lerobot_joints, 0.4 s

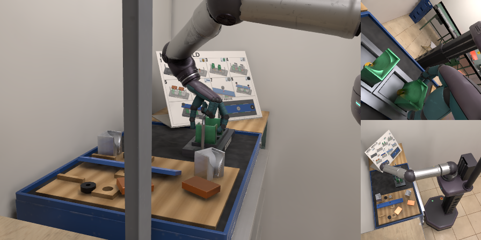R joints -3 84 -60 58 46 99 126, 509 -208 83, 0 20 -98, -100 -6 -1, 65, tips 16 6 124, 24 87 125, 7 86 125, -10 42 57, -22 41 52. Torso joints 931. Base. Camera 253 762 357, 32 -91 -25, -94 -34 3
{"j1.pos": -3.2, "j2.pos": 84.2, "j3.pos": -60.0, "j4.pos": 58.4, "j5.pos": 45.7, "j6.pos": 98.9, "j7.pos": 125.6, "grip.pos": 68, "thumb_x.pos": 15.7, "thumb_y.pos": 6.0, "thumb_z.pos": 124.4, "index_x.pos": 24.2, "index_y.pos": 86.5, "index_z.pos": 125.4, "middle_x.pos": 6.9, "middle_y.pos": 86.3, "middle_z.pos": 125.2, "ring_x.pos": -10.4, "ring_y.pos": 42.3, "ring_z.pos": 56.6, "little_x.pos": -21.8, "little_y.pos": 41.2, "little_z.pos": 51.7, "t1.pos": 930.9, "forward.pos": 0.0, "left.pos": 0.0, "turn_left.pos": 0.0}

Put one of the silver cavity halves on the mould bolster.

{"j1.pos": -3.4, "j2.pos": 83.1, "j3.pos": -60.4, "j4.pos": 59.0, "j5.pos": 45.1, "j6.pos": 99.5, "j7.pos": 125.2, "grip.pos": 74, "thumb_x.pos": 14.7, "thumb_y.pos": 3.0, "thumb_z.pos": 124.4, "index_x.pos": 24.1, "index_y.pos": 90.0, "index_z.pos": 125.3, "middle_x.pos": 6.8, "middle_y.pos": 90.0, "middle_z.pos": 125.1, "ring_x.pos": -10.3, "ring_y.pos": 41.1, "ring_z.pos": 64.4, "little_x.pos": -21.9, "little_y.pos": 40.1, "little_z.pos": 57.7, "t1.pos": 930.9, "forward.pos": 0.0, "left.pos": 0.0, "turn_left.pos": 0.0}
